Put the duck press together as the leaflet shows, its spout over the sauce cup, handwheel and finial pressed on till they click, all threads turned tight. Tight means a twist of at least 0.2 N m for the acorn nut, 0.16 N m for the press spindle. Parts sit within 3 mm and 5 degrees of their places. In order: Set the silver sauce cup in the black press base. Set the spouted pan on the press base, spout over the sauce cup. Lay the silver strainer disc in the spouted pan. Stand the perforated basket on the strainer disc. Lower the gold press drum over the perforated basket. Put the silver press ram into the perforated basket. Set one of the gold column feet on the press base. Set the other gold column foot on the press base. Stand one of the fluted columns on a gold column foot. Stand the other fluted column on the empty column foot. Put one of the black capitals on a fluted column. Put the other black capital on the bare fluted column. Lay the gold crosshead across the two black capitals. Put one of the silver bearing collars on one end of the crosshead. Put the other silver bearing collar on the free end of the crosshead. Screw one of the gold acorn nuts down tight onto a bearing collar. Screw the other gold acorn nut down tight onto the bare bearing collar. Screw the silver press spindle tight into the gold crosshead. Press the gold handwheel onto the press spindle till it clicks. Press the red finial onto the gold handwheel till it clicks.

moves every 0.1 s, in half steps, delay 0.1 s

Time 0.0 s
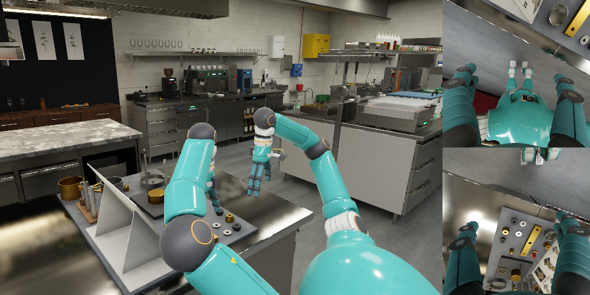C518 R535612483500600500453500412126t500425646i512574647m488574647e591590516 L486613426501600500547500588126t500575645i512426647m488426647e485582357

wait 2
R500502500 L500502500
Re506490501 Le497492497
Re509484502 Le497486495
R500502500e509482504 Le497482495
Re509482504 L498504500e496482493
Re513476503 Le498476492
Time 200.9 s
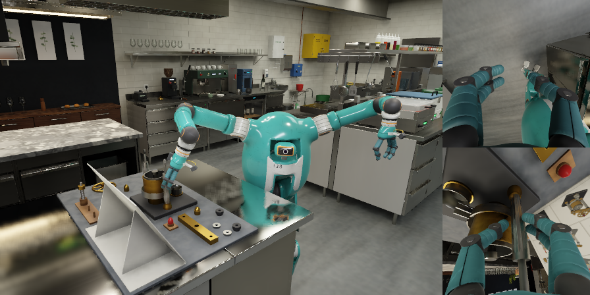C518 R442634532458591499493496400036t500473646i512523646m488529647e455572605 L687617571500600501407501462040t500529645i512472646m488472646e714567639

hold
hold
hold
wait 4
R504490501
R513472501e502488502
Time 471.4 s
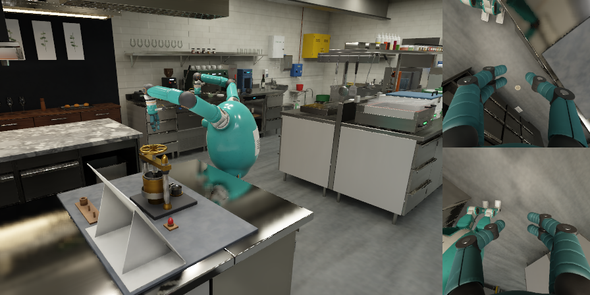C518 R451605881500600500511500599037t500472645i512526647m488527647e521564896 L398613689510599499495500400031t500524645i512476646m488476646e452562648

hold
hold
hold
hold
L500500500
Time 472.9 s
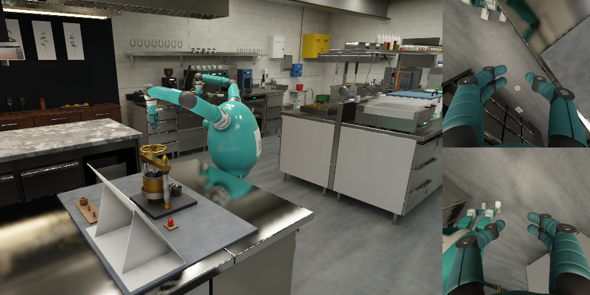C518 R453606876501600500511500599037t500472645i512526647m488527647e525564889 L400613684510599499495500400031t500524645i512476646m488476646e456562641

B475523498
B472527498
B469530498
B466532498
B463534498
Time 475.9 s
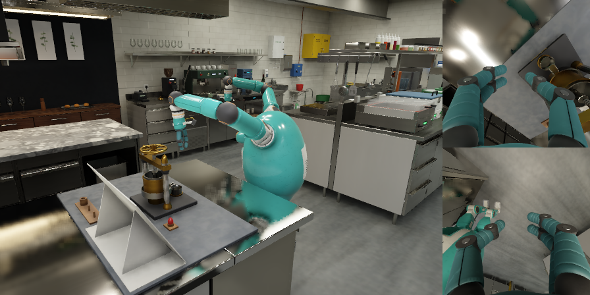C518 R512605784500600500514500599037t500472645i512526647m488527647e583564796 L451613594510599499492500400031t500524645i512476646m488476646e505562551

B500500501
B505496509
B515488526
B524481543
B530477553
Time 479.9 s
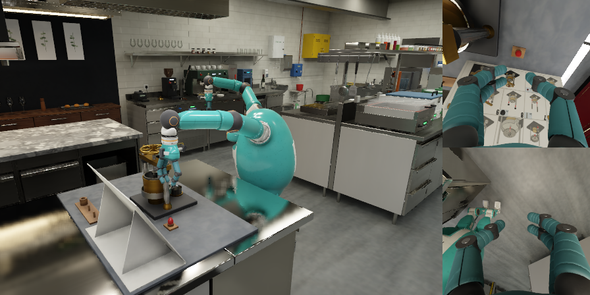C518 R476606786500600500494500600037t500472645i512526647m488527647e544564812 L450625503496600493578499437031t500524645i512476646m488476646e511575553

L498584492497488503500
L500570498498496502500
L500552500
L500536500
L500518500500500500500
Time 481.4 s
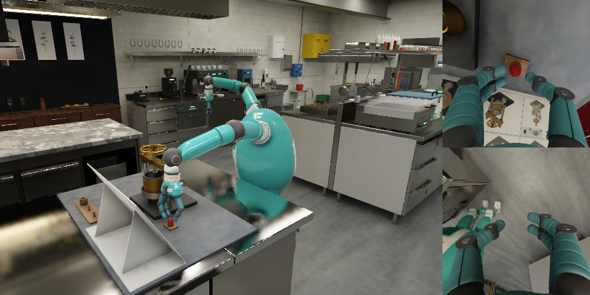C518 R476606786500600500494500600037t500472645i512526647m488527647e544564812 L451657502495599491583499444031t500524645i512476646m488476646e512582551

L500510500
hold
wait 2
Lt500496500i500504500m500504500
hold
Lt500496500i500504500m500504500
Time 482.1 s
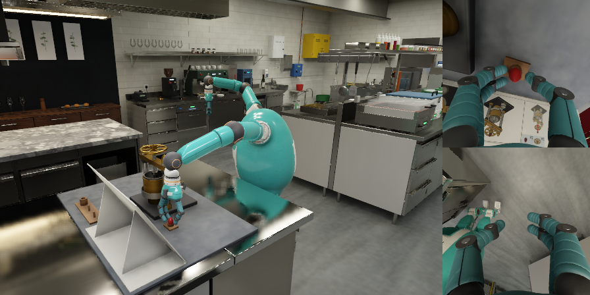C518 R476606786500600500494500600037t500472645i512526647m488527647e544564812 L451659502495599491583499444026t500522645i512479646m488479646e512583551

Lt500496500i500504500m500504500
Lt500496500i500504500m500504500
Lt500496500i500504500m500504500
Lt500496500i500504500m500504500
Lt500496500i500504500m500504500
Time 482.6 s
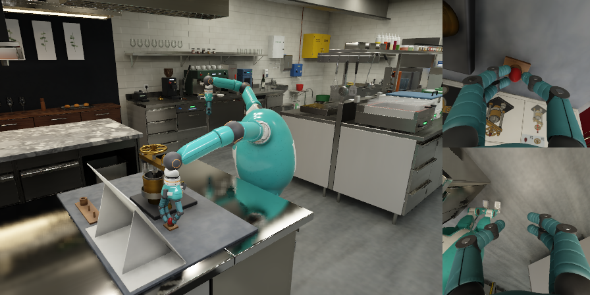C518 R476606786500600500494500600037t500472645i512526647m488527647e544564812 L451659502495599491583499444016t500517646i512484647m488483647e512583551

Lt500501500i500505500m500499500
Lt500494497i500504498m500505498
Lt500481491i500513494m500515494
Lt500475487i500517492m500519492
Lt500477489
hold
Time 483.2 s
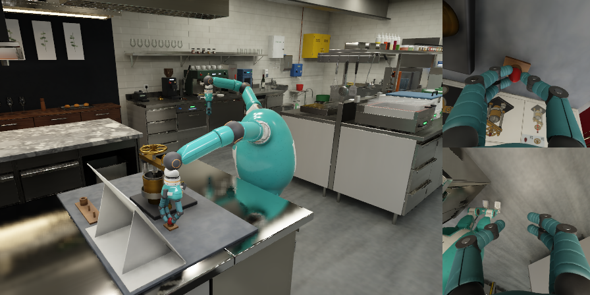C518 R476606786500600500494500600037t500472645i512526647m488527647e544564812 L451659502495599491583499444011t500514644i512486646m488485646e512583551

hold
L500488500
L500472500
L500452502500502502500
L502436502
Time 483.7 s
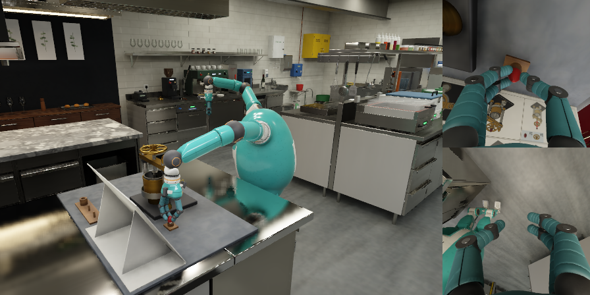C518 R476606786500600500494500600037t500472645i512526647m488527647e544564812 L451655502494599491582500443011t500514644i512486646m488485646e514581550

L502420502500504500500
L503408503500506498500
L504402507500506498500t500478489i500518492m500520492
L501402512500506500500t500475486i500521490m500522490
L498404517500506500500t500472484i500523489m500524489
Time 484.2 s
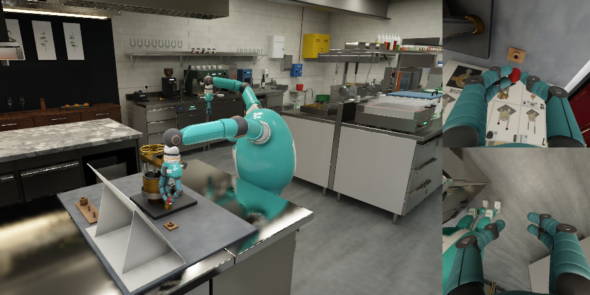C518 R476606786500600500494500600037t500472645i512526647m488527647e544564812 L451631503494599491580500440011t500514644i512486646m488485646e516575551

L495406522500506498500t500471483i500524488m500525488
L488408529500508498500
L486412538500508498500
L481416545500508500500
L476420550500508500500
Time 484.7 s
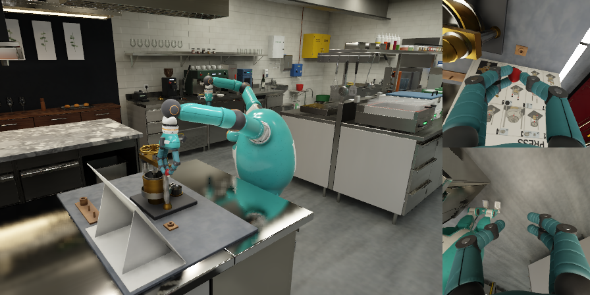C518 R476606786500600500494500600037t500472645i512526647m488527647e544564812 L449606511493599492575500434010t500513644i512486646m488485646e512569556

L470428558500508498500
L465434565500508498500t500473485i500523489m500524489e466462538
L461444572500508500500t500476487i500520490m500522490
L457454575500510500500t500480490i500517492m500518492
L454466578500510500500
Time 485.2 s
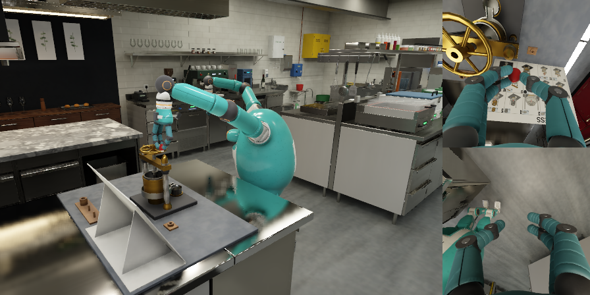C518 R476606787500600500494500600037t500472645i512526647m488527647e543564812 L439588528493599492570500429011t500513644i512486646m488485646e503560565

L453480576500508500500
L458494567500506500500
L465506555500506500500
L479518533
L491524514
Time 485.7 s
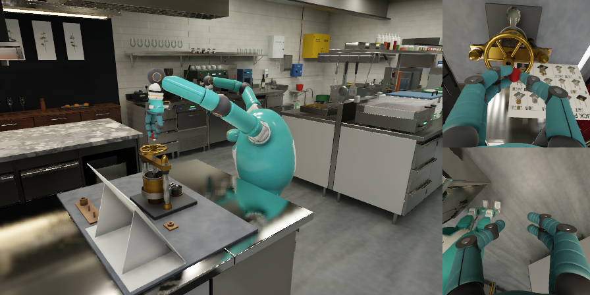C518 R476606787500600500494500600037t500472645i512526647m488527647e543564812 L428586546492599492565499424011t500513644i512486646m488485646e498558571

L497516503
hold
hold
hold
L502502500505500503500
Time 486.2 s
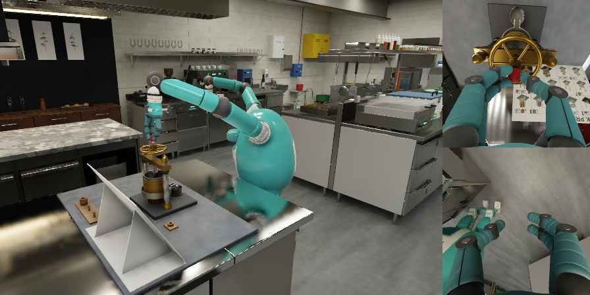C518 R476606786500600500494500600037t500472645i512526647m488527647e543564812 L427588547492599493565499424011t500513644i512486646m488485646e498559570

L502506498507500505500
L502508498
L502510500502500502500
L500510500
L500510500
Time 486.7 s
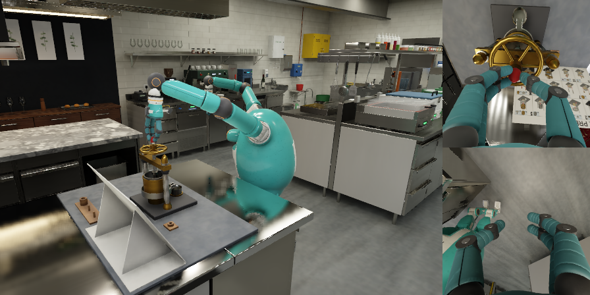C518 R476606786500600500494500600037t500472645i512526647m488527647e543564812 L428590547490599496565504424011t500513644i512486646m488485646e500560567

L500510500
L500508500
L500508500t500477488i500520491m500521490
hold
L500500500
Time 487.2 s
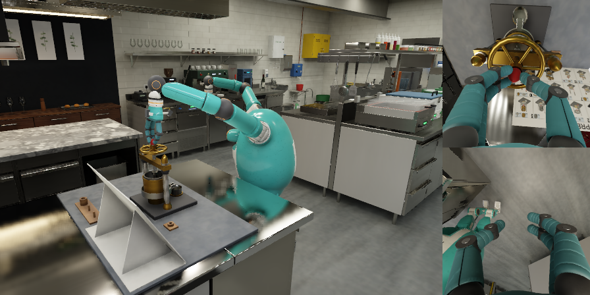C518 R476606786500600500494500600037t500472645i512526647m488527647e543564812 L428592547490599496565504424011t500513644i512486646m488485646e501561566

Lt500480491i500517493m500519492
hold
hold
L500504500
L500510500
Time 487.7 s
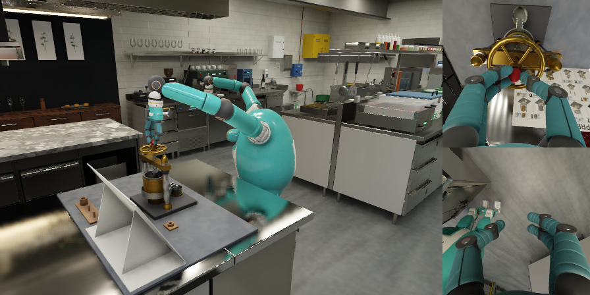C518 R476606786500600500494500600037t500472645i512526647m488527647e543564812 L428592547490599496565504424011t500514645i512486646m488485646e501561566

L500512500
L500516500t500477488i500520491m500521490
L500520498t500474485i500522489m500524488
L500522498t500471483i500524488m500526487
Lt500470482i500523489m500524489
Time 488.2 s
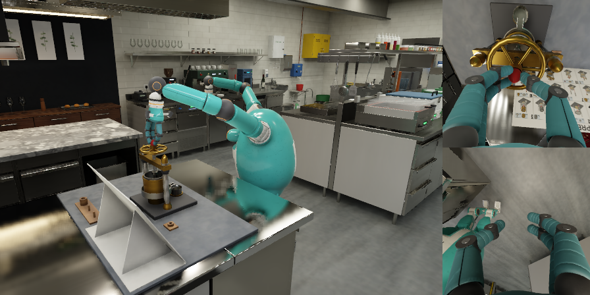C518 R477606787500600500494500600037t500472645i512526647m488527647e543564812 L428593547489599496565505424010t500514644i512487645m488486645e502562565

L500520500
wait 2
L500510500
L500502500
L500498500
L500494500
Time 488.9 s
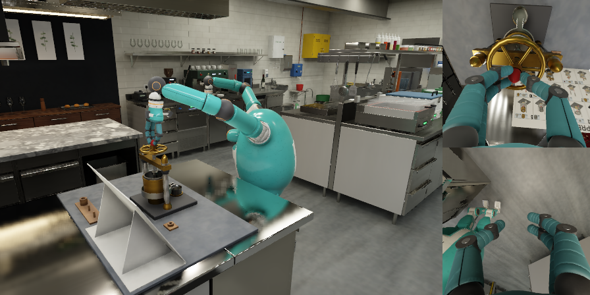C518 R476606786501600500494500600037t500472645i512526647m488527647e543565812 L428593547490599496565504424010t500513644i512487645m488485646e501562566

hold
L500494502t500473485i500521490m500522490
Lt500470482i500524488m500525488
hold
Lt500477488i500518492m500519492
L500498502t500492497i500506498m500507498
Lt500501500i500499500m500499500
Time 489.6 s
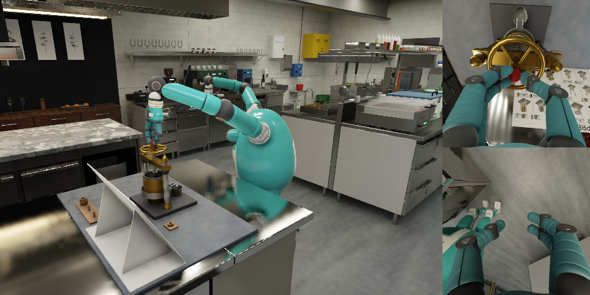C518 R476605786500600500494500600037t500472645i512526647m488527647e544564812 L428593547490599496565504424011t500514644i512487646m488485646e502561565

L500500500t500502500i500498500m500498500
Lt500503500i500497500m500497500
Lt500503500i500496500m500496500
L500498500t500507500i500492500m500493500
L500480500m500495500
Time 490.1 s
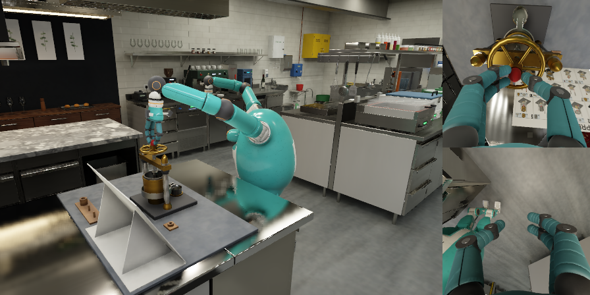C518 R476606786500600500494500600037t500472645i512526647m488527647e544564812 L428592547490599496565504424022t500519645i512481646m488480646e501561566

L503462505
L518462525
L531476546500502500500
L536492551500518500500
L536504549500536498500e541504474
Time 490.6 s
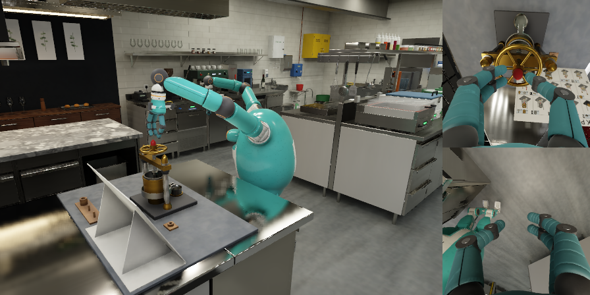C518 R476606787500600500494500600037t500472645i512526647m488527647e543564812 L432585553489599496563504423030t500524645i512476646m488477646e506559564

L530508541500550498500e533500480
L522506534502558498500t500501500e517504486
L519504529502560498500
L518506525500560498500
L518506525500562498500
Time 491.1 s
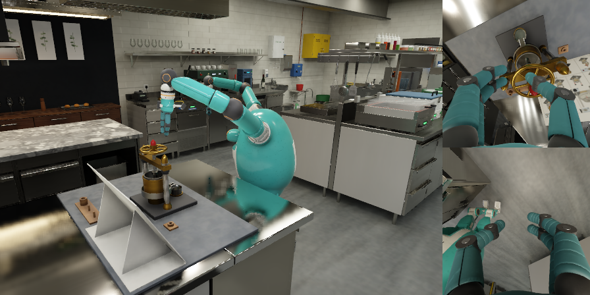C518 R476606786500600500494500600037t500472645i512526647m488527647e544564812 L439586563490599501519503402031t500524645i512476646m488477646e512561560

L516504525500562498500
L515504523500560498500
L515504523500560498500
L515504523500562498500
L515504523500562498500
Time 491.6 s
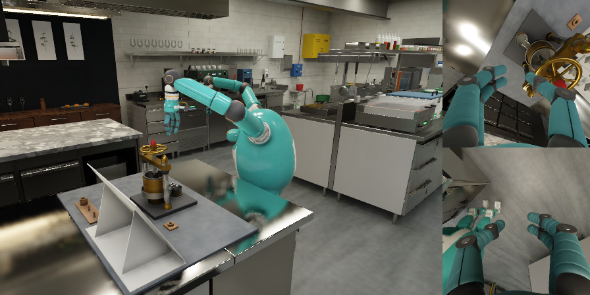C518 R476606786500600500494500600037t500472645i512526647m488527647e543564812 L443588570494600506462503408031t500525645i512476646m488477646e513562558

L513504522498560498500
L513504522498560498500e506498501
L515504521500562498500e502494502
L515504521500562500500
L513504522498562500500
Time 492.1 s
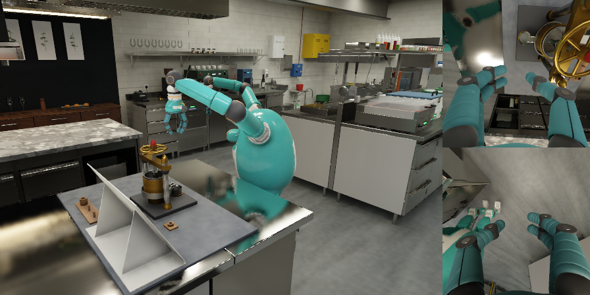C518 R476606786500600500494500600037t500472645i512526647m488527647e543564812 L447589576499600507417503444031t500525645i512476646m488477646e514562558

L513504520498560498500
L513504522498560498500
L513504522500562500500
L515504521500562500500
L515504519498560500500
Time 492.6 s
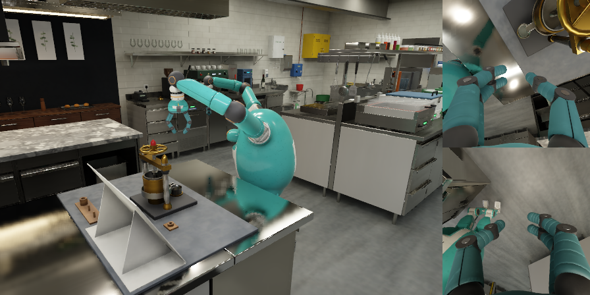C518 R476606786500600500494500600037t500472645i512526647m488527647e543564812 L451590582502600505400503499031t500525645i512476646m488477646e514563558

L513502520498562500500
L513502520500562500500
L513504522500562500500e502496502
L513504520498560500500e504494501
L513502520498560500500
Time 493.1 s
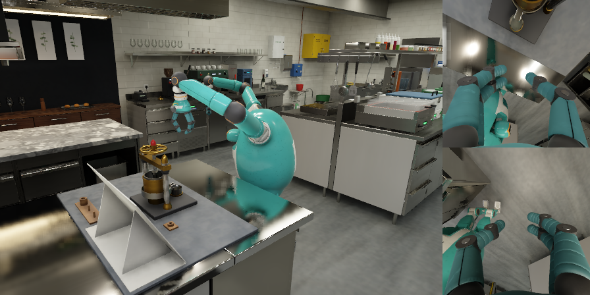C518 R476606786500600500494500600037t500472645i512526647m488527647e544564812 L455591588504600502416502554031t500525645i512476646m488477646e514562558

L513504520500562500500
L513504520500562500500
L513504520500562502500
L515504519500562502500
L515502519500562500500
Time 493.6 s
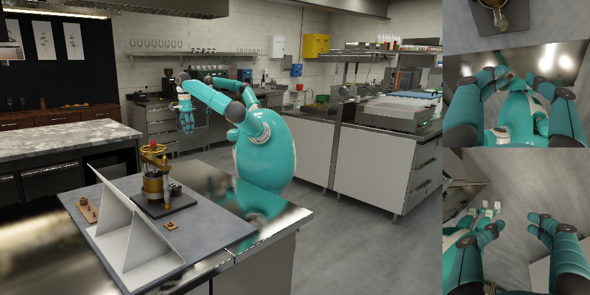C518 R476606786500600500494500600037t500472645i512526647m488527647e544564812 L458591593504600499459502591031t500525645i512476646m488477646e514563557

L512502518500560500500
L512504518500560500500e504496501
L513504520500562500500
L513502520502562502500
L513504520502562500500
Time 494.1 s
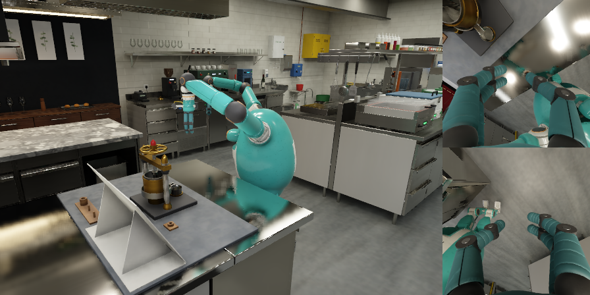C518 R476606786500600500494500600037t500472645i512526647m488527647e544564812 L462592598503600498516502599031t500525645i512476646m488477646e514563557

L512504516500556500500
L507502511500536500500
L503500503
hold
hold
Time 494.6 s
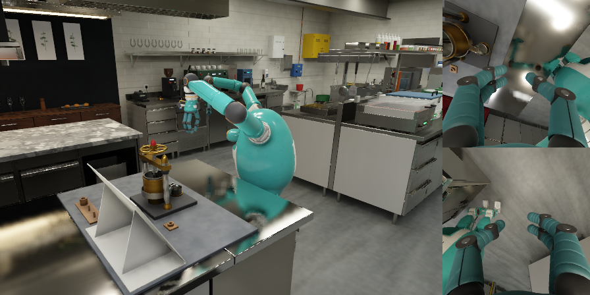C518 R476606786500600500494500600037t500472645i512526647m488527647e544564812 L464593601502600498548501588031t500525645i512476646m488477646e514563557

hold
hold
hold
L500500498
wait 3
L504502509500526500500
L510504516500552500500
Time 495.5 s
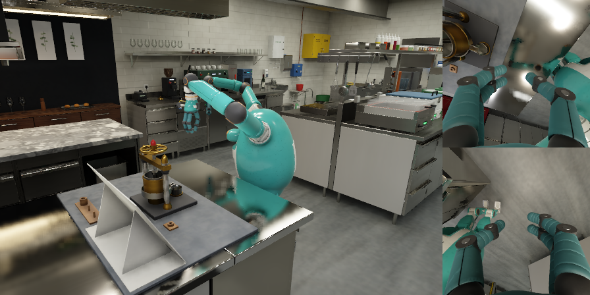C518 R476606786500600500494500600037t500472645i512526647m488527647e544564812 L464593601502600498554501584031t500525645i512476646m488477646e514563557

L513504520502562500500
L515504519502562500500
L514504517502560500500e506496501
L512504516502558500500
L509502514502550500500
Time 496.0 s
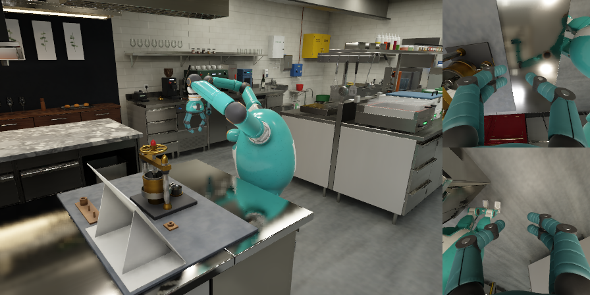C518 R476606786500600500494500600037t500472645i512526647m488527647e543564812 L467594606501600499591500542031t500525645i512476646m488477646e515563557

L509502514500540500500
L509504514500528500500
L509504514500516500500
L507502511
hold
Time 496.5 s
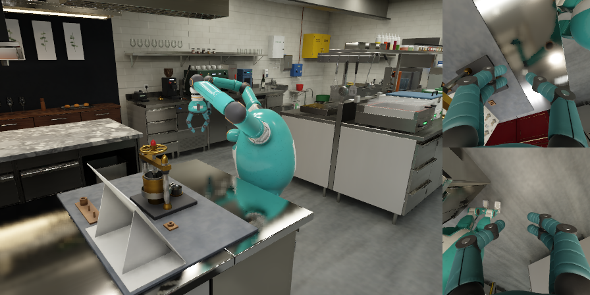C518 R476606786500600500494500600037t500472645i512526647m488527647e543564812 L470595610500600499598500520031t500525645i512476646m488477646e514563557

L500500500
hold
hold
hold
hold
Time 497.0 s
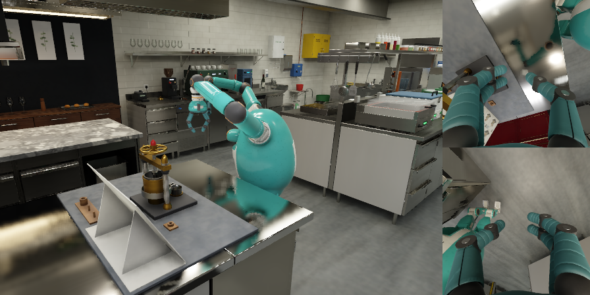C518 R476606786500600500494500600037t500472645i512526647m488527647e543564812 L470595610500600499598500520031t500525645i512476646m488477646e514563557

hold
hold
hold
hold
hold
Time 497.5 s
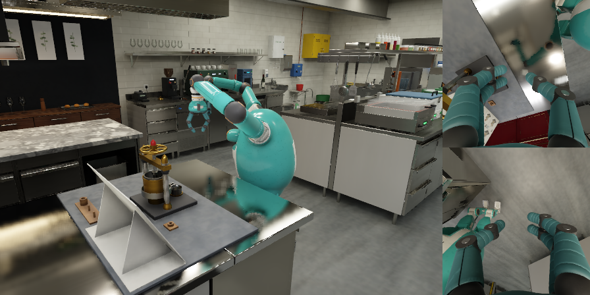C518 R476606786500600500494500600037t500472645i512526647m488527647e543564812 L470595610500600499598500520031t500525645i512476646m488477646e514563557

done
